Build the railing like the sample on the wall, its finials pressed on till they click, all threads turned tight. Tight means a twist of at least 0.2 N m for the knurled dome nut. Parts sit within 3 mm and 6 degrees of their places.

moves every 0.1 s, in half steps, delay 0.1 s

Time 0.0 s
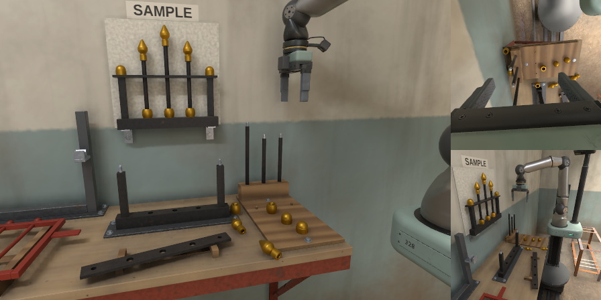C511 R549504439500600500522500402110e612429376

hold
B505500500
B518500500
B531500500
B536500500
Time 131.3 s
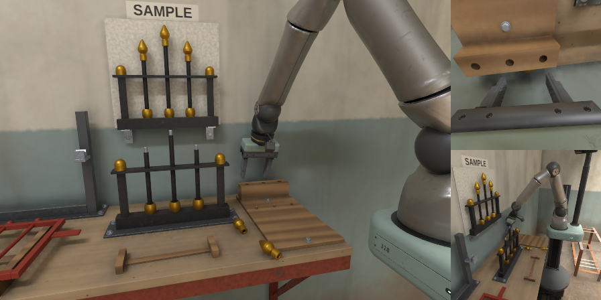C511 R522566454487595528403493477068e556444382

hold
hold
R493530508
R488558517
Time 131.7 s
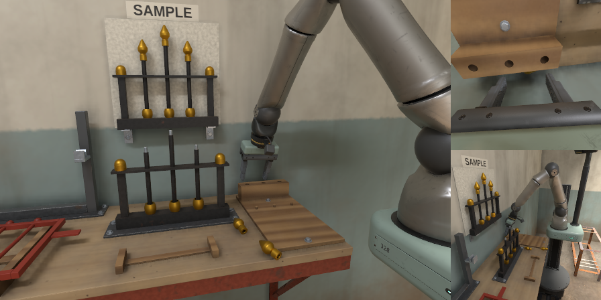C511 R522569454486595528403493477068e554445384

R489560518
R492542512
R494524507
R499512503
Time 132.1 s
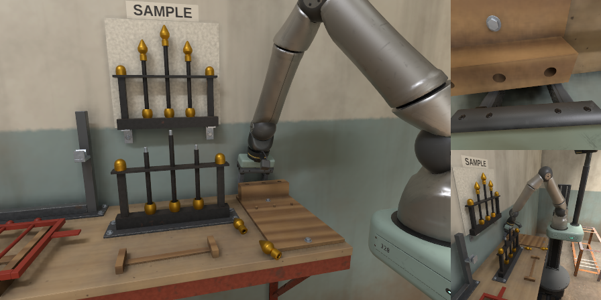C511 R520579457487595528403493477068e550451391

hold
hold
hold
R498500501500500500460
R498500501500500500460
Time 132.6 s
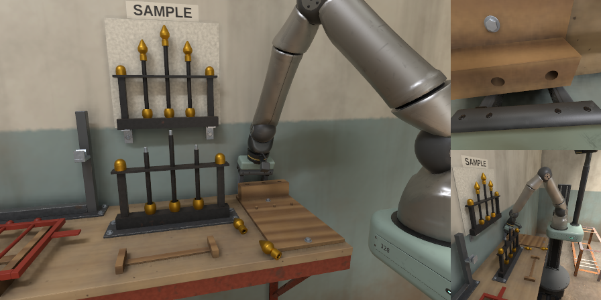C511 R520579457486595529403493477065e549451391

R500500500498500501460
R500500500498500501490
R501494502500500500490
R500482500500498500490
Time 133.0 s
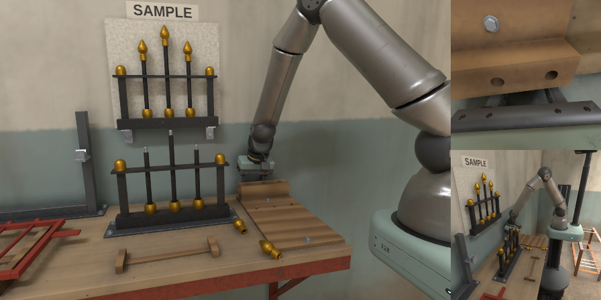C511 R520579457486595529403493477056e550451391

R498458496
R493428490
R488408479
R486398474
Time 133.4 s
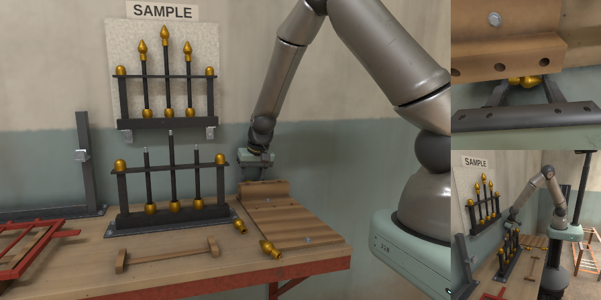C511 R519568456486595529403492476056e554445381

R481398469499498498500
R476402463499496498500e540472439
R468412451500490500500e544476447
R460424437500484500500e546478457
